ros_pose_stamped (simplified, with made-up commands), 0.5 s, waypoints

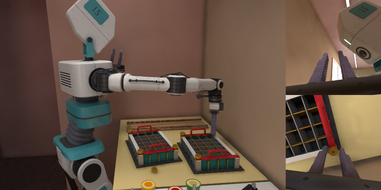R 566 -449 895, 0 0 -100, 82 57 1, 35. L 233 -27 1330, -14 -65 74, -92 36 14, 30. Base. Camera -396 -1131 1347, 57 79 -21, 81 -59 -3
right_pose: {position: {x: 0.5665, y: -0.4488, z: 0.8951}, orientation: {x: 0.462, y: 0.887, z: 0.002, w: 0.002}}
right_gripper: {position: 0.0353}
left_pose: {position: {x: 0.2329, y: -0.0268, z: 1.3302}, orientation: {x: 0.251, y: -0.254, z: 0.507, w: 0.784}}
left_gripper: {position: 0.0301}
base: {forward: 0.0000, left: 0.0000, turn_left: 0.000}

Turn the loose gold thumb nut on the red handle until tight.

right_pose: {position: {x: 0.5665, y: -0.4488, z: 0.8951}, orientation: {x: 0.533, y: 0.846, z: 0.002, w: 0.001}}
right_gripper: {position: 0.0184}
left_pose: {position: {x: 0.2331, y: -0.0267, z: 1.3301}, orientation: {x: 0.251, y: -0.254, z: 0.507, w: 0.784}}
